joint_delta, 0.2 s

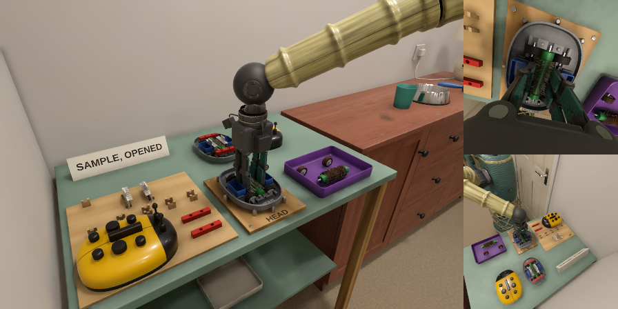R joints 143 35 30 106 -52 -63 51, 721 -258 854, 0 1 -100, -22 -97 -1, 29. Torso joints 410. Camera 336 172 1244, 63 -60 -49, -69 -72 -1

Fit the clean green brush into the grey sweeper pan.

R499499499500499502500489
